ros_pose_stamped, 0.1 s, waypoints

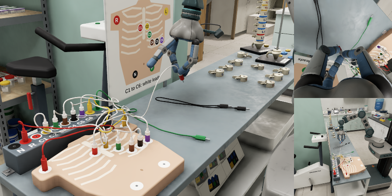R 557 -154 159, 6 21 -98, 25 94 22, 125, tips 0 -25 161, 10 0 154, 0 119 142, -10 0 154. Base. Camera 35 651 459, 58 -72 -39, -78 -63 0
pose: {position: {x: 0.5566, y: -0.1537, z: 0.1591}, orientation: {x: 0.130, y: 0.985, z: 0.110, w: 0.017}}
gripper: {position: 0.1248}
thumb: {thumb_x: 0.0000, thumb_y: -0.0251, thumb_z: 0.1614}
index: {index_x: 0.0101, index_y: 0.0000, index_z: 0.1538}
middle: {middle_x: 0.0000, middle_y: 0.1187, middle_z: 0.1422}
ring: {ring_x: -0.0100, ring_y: 0.0000, ring_z: 0.1537}
base: {forward: 0.0000, left: 0.0000, turn_left: 0.000}

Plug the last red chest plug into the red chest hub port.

pose: {position: {x: 0.5855, y: -0.0584, z: 0.1731}, orientation: {x: 0.185, y: 0.969, z: 0.163, w: 0.033}}
gripper: {position: 0.1232}
thumb: {thumb_x: 0.0000, thumb_y: -0.0231, thumb_z: 0.1608}
index: {index_x: -0.0003, index_y: 0.0000, index_z: 0.1479}
ring: {ring_x: 0.0003, ring_y: 0.0000, ring_z: 0.1479}
